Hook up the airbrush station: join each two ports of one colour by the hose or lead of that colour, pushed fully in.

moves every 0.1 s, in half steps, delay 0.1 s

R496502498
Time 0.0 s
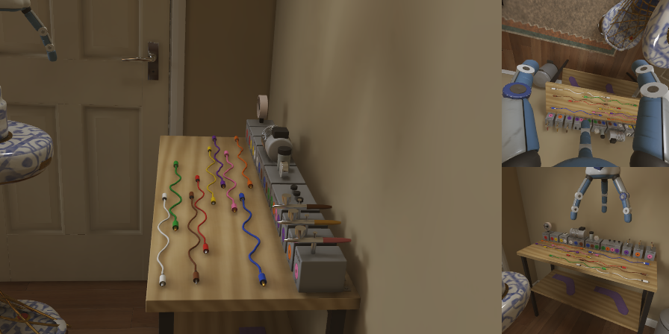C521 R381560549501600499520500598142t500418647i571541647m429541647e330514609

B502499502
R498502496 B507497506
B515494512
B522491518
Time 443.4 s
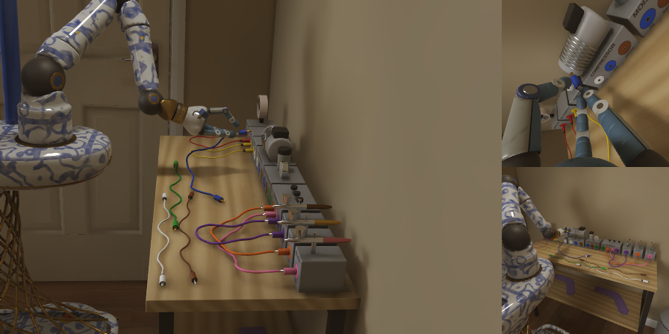C521 R495636670592537514463593495021t500468646i496502650m482503649e404542689

R503584458494500529500
R505570475497500524500
R509552486499500514500
R506530493e506518510
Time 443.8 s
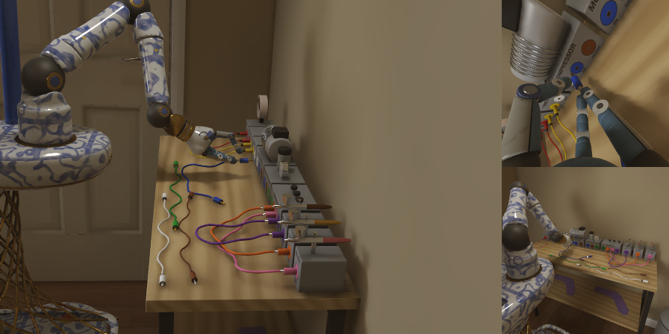C521 R497652663584553513447585492021t500468646i496502650m482503649e416549686

R499510496500500502500
hold
hold
hold
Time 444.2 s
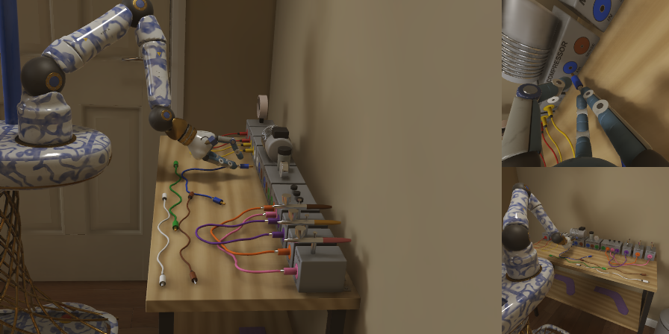C521 R497655663583555513446584492021t500468646i496502650m482503649e419551685

R512502492
R524502491
R520504494
R508504500
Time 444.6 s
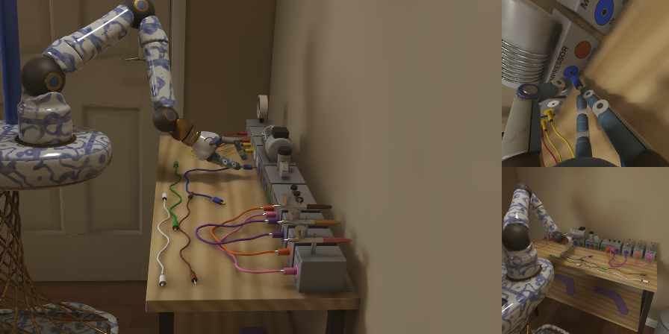C521 R501655662583555513446584492021t500468646i496502650m482503649e420551684

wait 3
R499500496
hold
R499500494
hold
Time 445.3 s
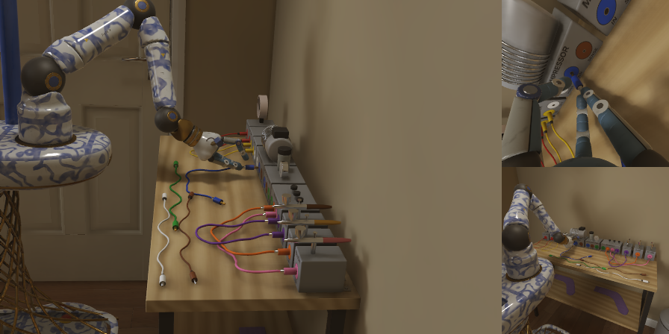C521 R502655662583555513446584492021t500468646i496502650m482503649e420552684

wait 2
R499500496
R501500496
R503502497
R504504499
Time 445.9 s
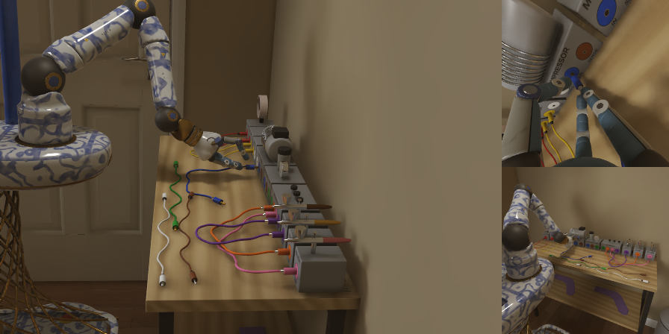C521 R502655662583555513446584492021t500468646i496502650m482503649e421551684

R504506501
R504506501
R504502499
R507498495500498500500
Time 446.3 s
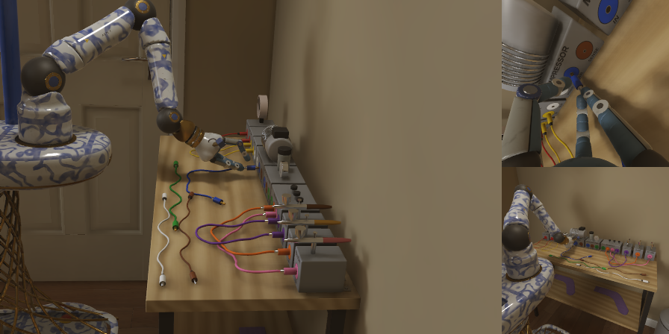C521 R503656663583555513446584492021t500468646i496502650m482503649e421552684

R508496493500496502500
R510496492499494504500
hold
hold
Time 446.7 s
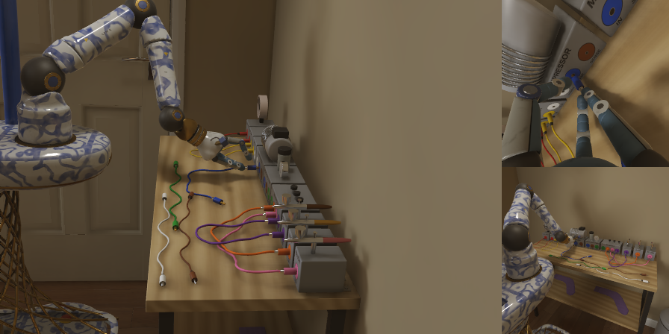C521 R504655662581557515444582490022t500468646i496504650m482505650e422551682

hold
R509502496503500484500
R513502495506500471500
R515502495505502468500
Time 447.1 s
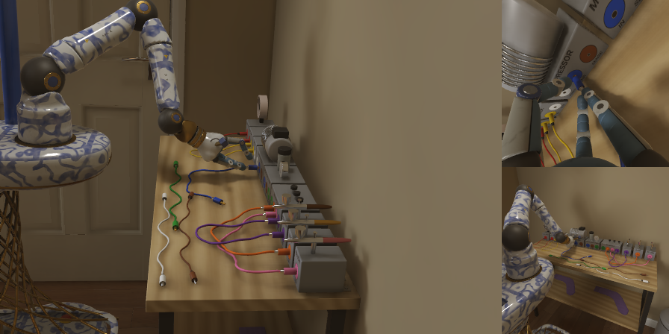C521 R505655662584551516450586491022t500468646i496504650m482505650e422553683

R515502497504502474500
R521502498503500484500
R525502499
hold
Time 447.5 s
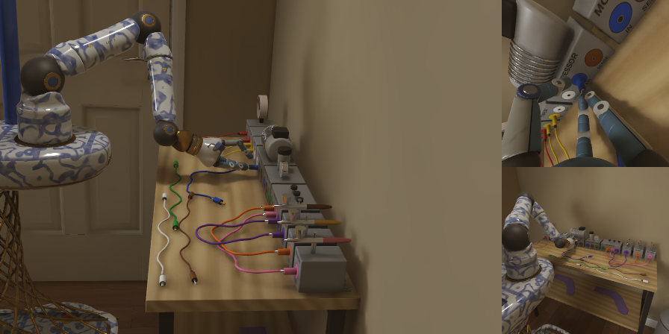C521 R506655662590539518462592493024t500468646i495505650m481506650e425562687

Ri488495493
Ri487496493
R515500497
Ri487496493
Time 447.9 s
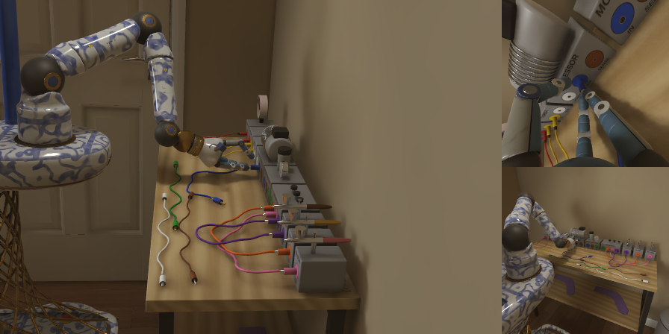C521 R507655662590539518462592493024t500468646i495506650m481507650e425563686

Ri486496493
R513500497i486497493
R507502497
R501502496
R499502496
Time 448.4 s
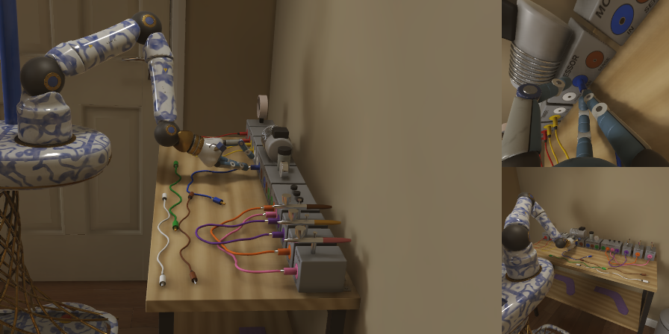C521 R507655662591539518462592493026t500468646i494507650m481508650e425563687

R499502496
R498502498
hold
R501500496
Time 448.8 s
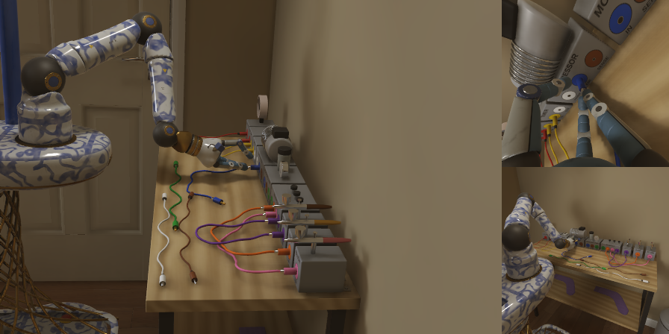C521 R506655662591538517463593493025t500468646i494506650m481507650e425563687

hold
Ri503501501m507500497
Ri513500504
Ri514499504
Ri513500504
Ri511503503
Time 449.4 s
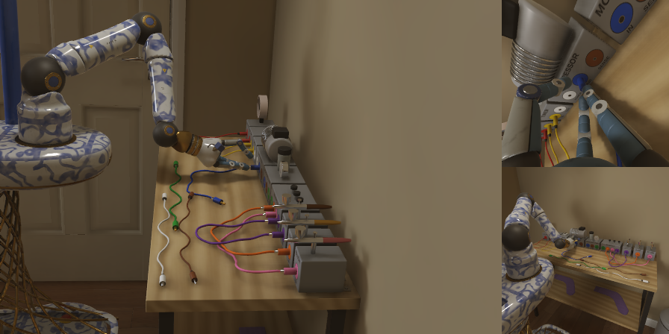C521 R506655663591538518463593493021t500468646i502503652m482507649e425563687

Ri510505503
Ri510505503
Ri510506503
Ri510506502
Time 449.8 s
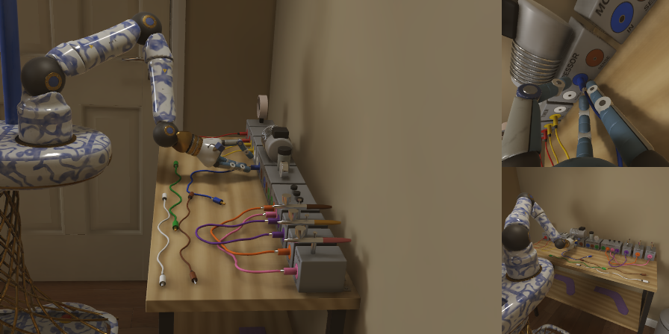C521 R506655663591538518463593493026t500468646i511506655m483507649e425563687

Ri510506502
Ri510506501
Ri510506501
Ri510506501
